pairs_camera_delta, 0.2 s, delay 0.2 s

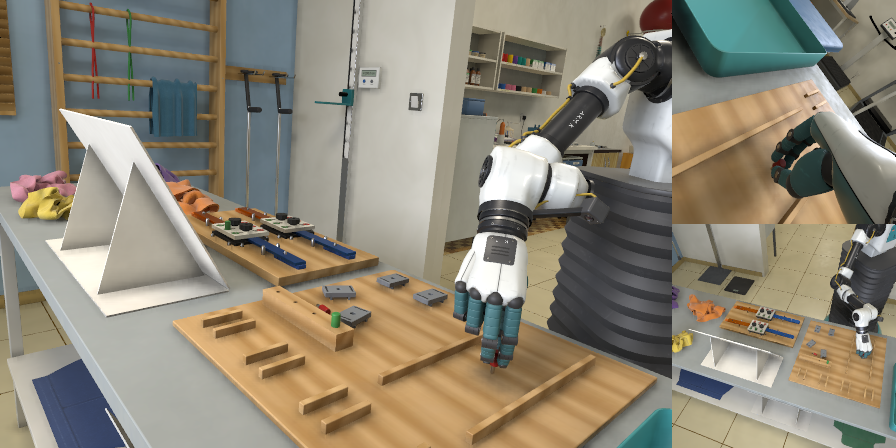R 192 152 588, -6 97 24, -36 21 -91, 2, tips 15 38 124, 24 55 126, 6 55 125, -10 40 61, -21 40 55. Base. Camera 315, 7 -97 -24

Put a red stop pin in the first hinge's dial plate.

position x=+3 y=-52 z=-13 rotation rx=+0.0 ry=+0.0 rz=+0.1 grip=-2 thumb thumb_x=+1 thumb_y=+10 thumb_z=-3 index index_x=-1 index_y=-7 index_z=-2 middle middle_x=+0 middle_y=-5 middle_z=-3 ring ring_x=+0 ring_y=+1 ring_z=-4 little little_x=+0 little_y=+0 little_z=-3 | base forward=+0 left=+0 turn_left=+0.0
